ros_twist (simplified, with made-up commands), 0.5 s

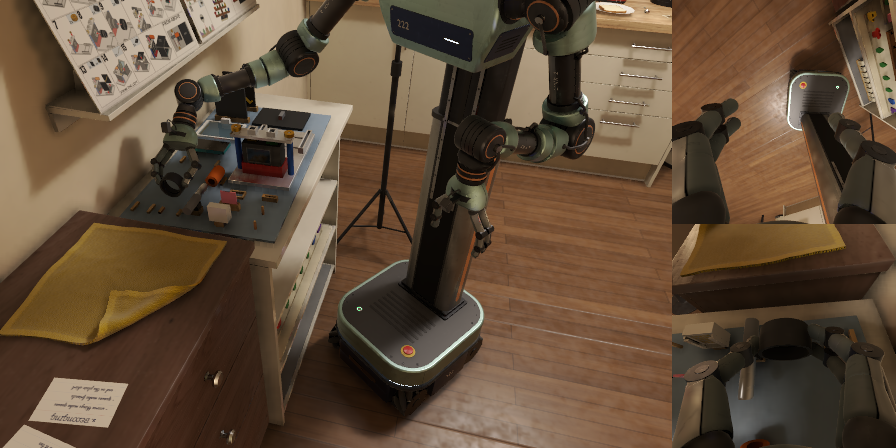R 613 -366 92, 57 52 -64, 61 -79 -9, 49, tips 0 -33 145, 12 32 146, -12 35 147. L 252 252 126, 0 0 -100, 0 -100 0, 100, tips 0 60 146, 12 -58 147, -12 -58 147. Base. Camera 973 662 789, -52 -58 -63, -76 65 2

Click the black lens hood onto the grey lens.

right_twist: {linear: {x: -0.102, y: 0.065, z: 0.027}, angular: {x: 0.03, y: -0.04, z: 0.01}}
right_gripper: {position: 0.035}
right_thumb: {thumb_x: 0.000, thumb_y: 0.000, thumb_z: 0.000}
right_index: {index_x: 0.000, index_y: 0.000, index_z: 0.000}
right_middle: {middle_x: 0.000, middle_y: 0.000, middle_z: 0.000}
left_twist: {linear: {x: 0.000, y: 0.000, z: 0.000}, angular: {x: 0.00, y: 0.00, z: 0.00}}
left_gripper: {position: 0.100}
left_thumb: {thumb_x: 0.000, thumb_y: 0.000, thumb_z: 0.000}
left_index: {index_x: 0.000, index_y: 0.000, index_z: 0.000}
left_middle: {middle_x: 0.000, middle_y: 0.000, middle_z: 0.000}
cmd_vel: {linear: {x: 0.000, y: 0.000}, angular: {z: 0.000}}
